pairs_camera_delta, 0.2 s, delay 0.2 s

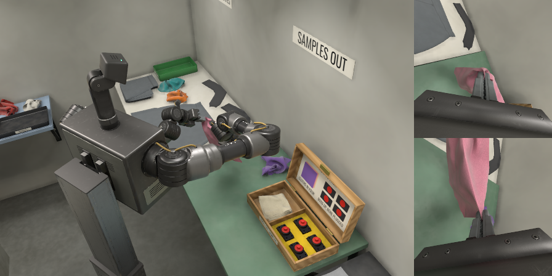R 128 0 1814, 31 15 94, 41 -91 0, 3. L -23 -93 1884, 68 7 73, 71 -33 -62, 2. Base. Camera 1376, -9 -78 -61

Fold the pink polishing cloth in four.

R: position x=+3 y=-2 z=+2 rotation rx=+0.0 ry=+0.0 rz=-0.1 grip=-2 | L: position x=+2 y=-1 z=+3 rotation rx=-11.9 ry=-2.4 rz=-13.5 grip=-2 | base forward=+0 left=+0 turn_left=+0.0
